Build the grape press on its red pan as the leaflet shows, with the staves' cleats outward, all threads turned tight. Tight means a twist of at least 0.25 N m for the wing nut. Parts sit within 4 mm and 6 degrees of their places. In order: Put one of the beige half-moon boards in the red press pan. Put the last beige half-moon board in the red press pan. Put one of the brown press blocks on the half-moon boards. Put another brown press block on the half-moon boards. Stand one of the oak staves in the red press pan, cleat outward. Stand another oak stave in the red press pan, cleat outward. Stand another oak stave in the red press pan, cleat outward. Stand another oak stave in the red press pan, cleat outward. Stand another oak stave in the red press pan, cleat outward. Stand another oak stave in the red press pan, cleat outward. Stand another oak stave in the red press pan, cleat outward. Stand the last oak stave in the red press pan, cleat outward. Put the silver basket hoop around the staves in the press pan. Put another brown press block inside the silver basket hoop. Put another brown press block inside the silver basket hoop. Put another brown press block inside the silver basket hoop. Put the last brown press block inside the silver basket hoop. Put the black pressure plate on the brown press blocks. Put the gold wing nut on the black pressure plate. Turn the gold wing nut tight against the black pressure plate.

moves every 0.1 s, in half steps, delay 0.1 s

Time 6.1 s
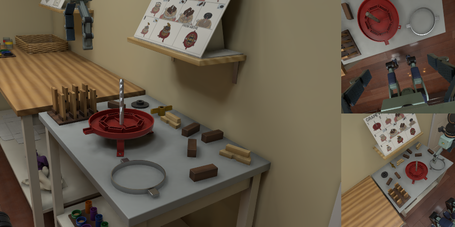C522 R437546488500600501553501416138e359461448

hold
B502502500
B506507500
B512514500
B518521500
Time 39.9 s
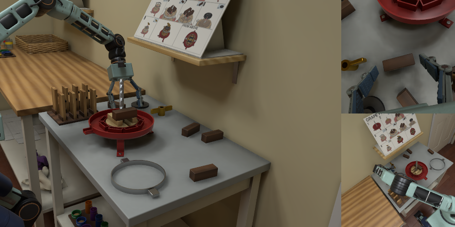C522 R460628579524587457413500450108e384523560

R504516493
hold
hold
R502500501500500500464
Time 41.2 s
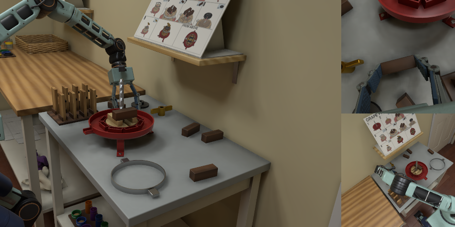C522 R461631578525587457414500450082e384524560

R490426477501500498500
R485414456499498497500
R484408435
R488418419498498499500
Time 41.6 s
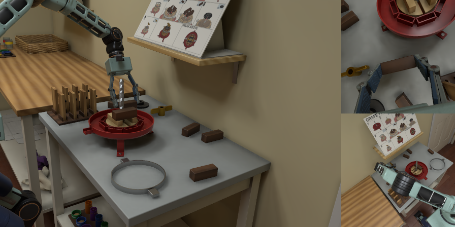C522 R458614571527587459415502448082e378507552

R492432403499496502500
R495444393499496502500
R497460393499496502500
R498476395496494503500
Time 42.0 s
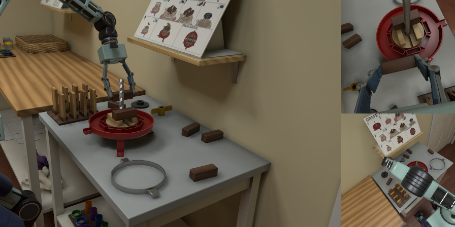C522 R457600549528587460416502445082e372491538

R500496412
R502514436499498502500
R503528463
R501534485
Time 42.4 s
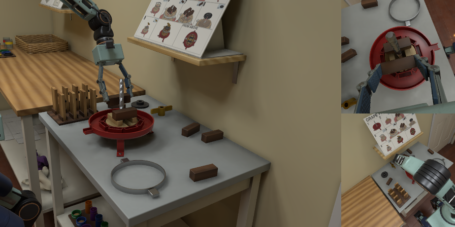C522 R457600532528587460418501443082e373487532

R499524497
hold
hold
hold
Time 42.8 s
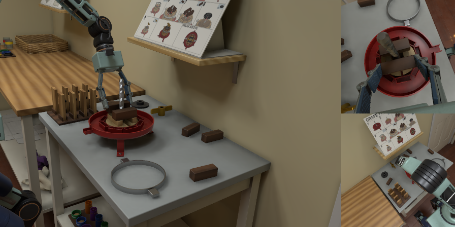C522 R457604531528587460418500443082e374488533

R503504499
R505506496502498501500
R504506497
R501504498
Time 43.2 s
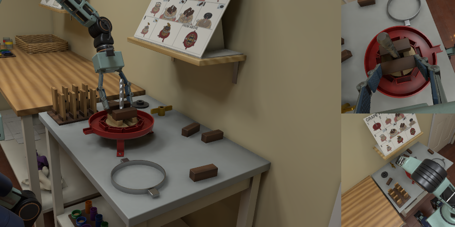C522 R458605530528588461418501442082e375488533

R500508500
R500512500
hold
hold
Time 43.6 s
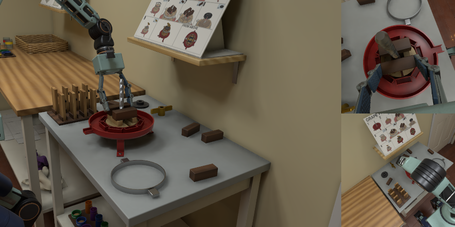C522 R458607530528588461418501442082e375489534

R500504500500500500513
hold
hold
hold
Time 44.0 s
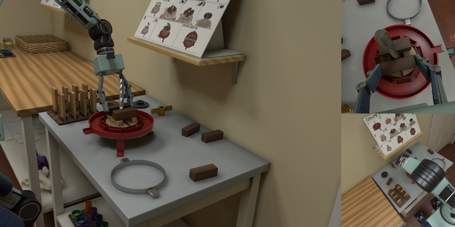C522 R458607531528587461418500442095e375490535

R497496501
R493480510
R486464518
R482456522500492504500
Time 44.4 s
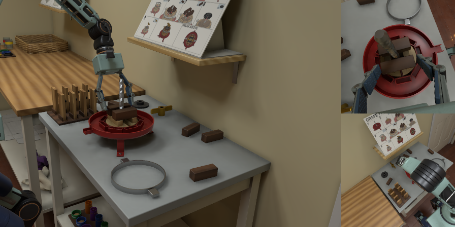C522 R457604532528588461418500442096e373488533

R476458524497482510500
R466462525493466519500
R457468527491450527500
R453474525491440529500
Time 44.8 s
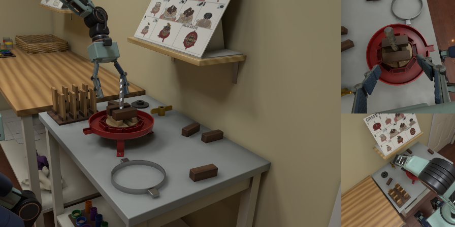C522 R450595537527589463432490427096e369482524

R452478523492436532488
R452482523492434532500
R455486522493434530477
R453488521493432530500
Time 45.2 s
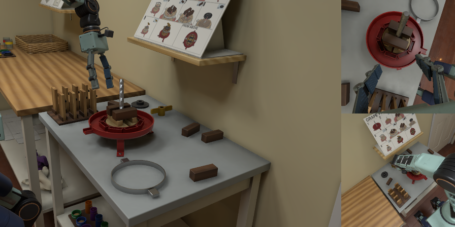C522 R440591543523593470480475405080e368477514

R453490521494432529488
R453492521497430528500
R454492519497428528484
R454494519496426525500
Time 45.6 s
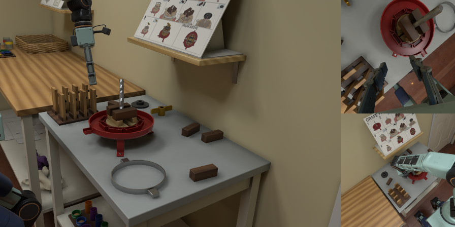C522 R429588547517596478536473411059e366475507

R454494519497426523484
R454496519500428522500
R455498517502428522485
R455500517501426519500
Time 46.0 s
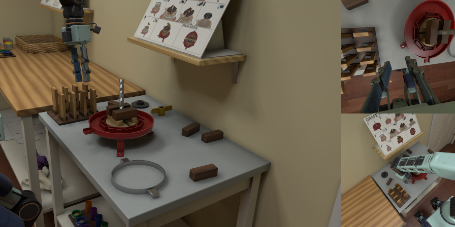C522 R419587551511598485582482446038e364473502

R457500518502426517492
R457502518505426516500
R455504517506424514500
R453510516504424513500
